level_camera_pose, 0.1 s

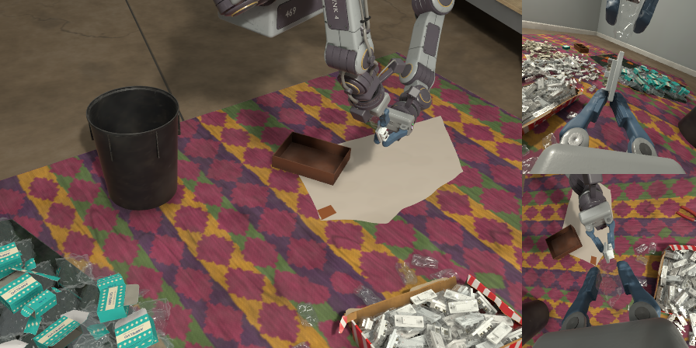R 262 665 1060, 38 81 45, 77 0 -64, 22. L 299 760 1115, -57 11 -81, -82 1 57, 4. Base. Camera 1090, 1 61 79, 100 -2 0
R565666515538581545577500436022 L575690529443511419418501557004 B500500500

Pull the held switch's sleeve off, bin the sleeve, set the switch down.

R564663514538581545577500436000 L575690529443511419418501558000
